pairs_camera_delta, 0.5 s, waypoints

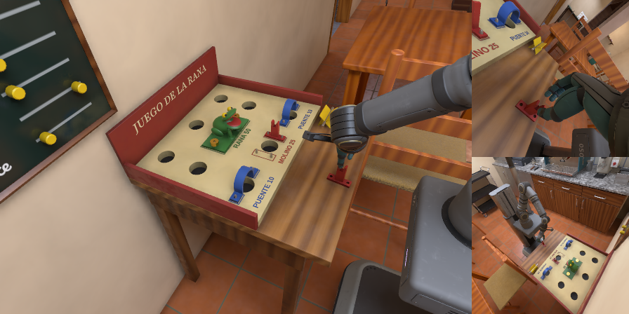R 271 6 728, 8 70 71, 57 -62 55, 26, tips 13 20 105, 18 58 106, 4 58 105. Base. Camera 623, -8 -71 -70

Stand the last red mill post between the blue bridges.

position x=+3 y=+30 z=+32 rotation rx=-0.4 ry=+0.3 rz=+0.4 grip=-2 thumb thumb_x=+0 thumb_y=+1 thumb_z=+0 index index_x=+0 index_y=-1 index_z=+0 middle middle_x=+0 middle_y=-1 middle_z=+0 | base forward=+0 left=+0 turn_left=+0.0
